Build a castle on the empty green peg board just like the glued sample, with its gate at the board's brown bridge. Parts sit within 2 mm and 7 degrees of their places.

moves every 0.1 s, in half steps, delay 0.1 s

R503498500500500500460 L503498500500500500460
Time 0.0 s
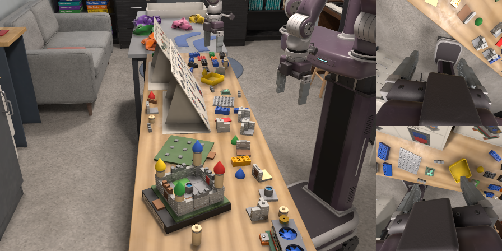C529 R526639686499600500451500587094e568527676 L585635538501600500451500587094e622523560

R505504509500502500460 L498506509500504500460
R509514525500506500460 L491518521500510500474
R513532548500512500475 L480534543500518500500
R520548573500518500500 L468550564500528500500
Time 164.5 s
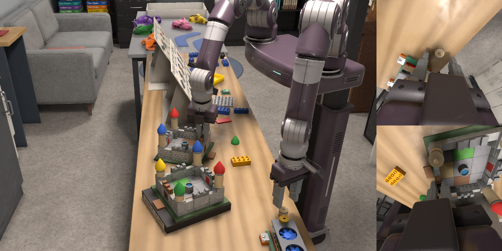C529 R513674539504599513404500529012e534564572 L570681462500600501587499549048e581558486

R500512503
R500506503
R500506503
R502508504
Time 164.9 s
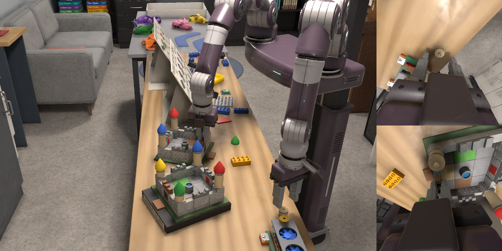C529 R513676539504599512404500529012e534567571 L570681462500600501587499549048e581558486

R502506501
R502506501
hold
hold
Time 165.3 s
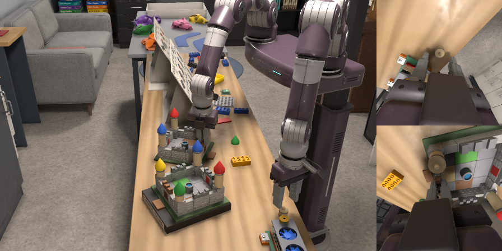C529 R513678539504599513404500529012e534568571 L570681462500600501587499549048e581558486

R500498503
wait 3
R502498501500500500511
hold
hold
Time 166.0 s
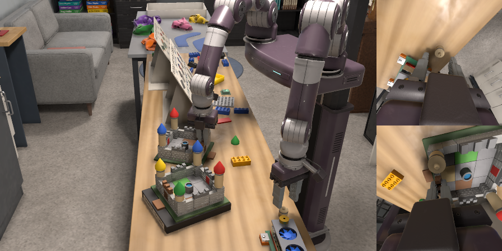C529 R513678539504599512404500529012e534568571 L570681462500600501587499549048e581558486

hold
R501494508 L502504501500502500492
R502480524498500499500 L503520502
R503460542497500498527 L505534504
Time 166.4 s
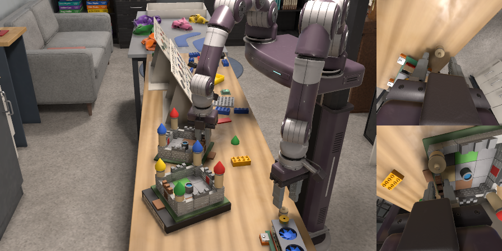C529 R513678539504599513404500529023e534568571 L570681462501600501587499549040e581558486

R503438565500500500500 L502542504499500502500
R502422582 L500540503499500502491
R502416592502500501500 L502530504
R502414595 L503516502
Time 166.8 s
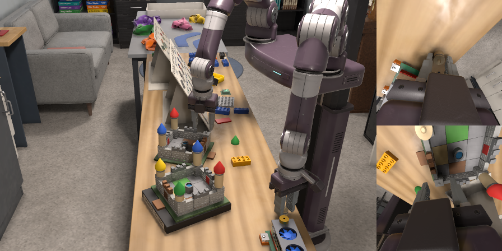C529 R513666552504599511404500529050e534553579 L570690462500600501587499549031e580566484

R504416596500500500500 L502506501
R504422599
R502438605
R503460614 L500496503498500499468
